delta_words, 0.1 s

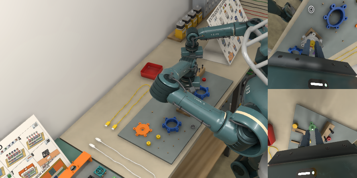R 200 1137 1382, 0 100 0, 100 0 -2, 18. L 140 1086 1088, 0 100 0, -99 0 11, 16. Base. Camera 1193, -7 68 73, 99 10 0

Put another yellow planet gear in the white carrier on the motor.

R down 9 away 1 L left 1 down 7 tipaway 0 close 16
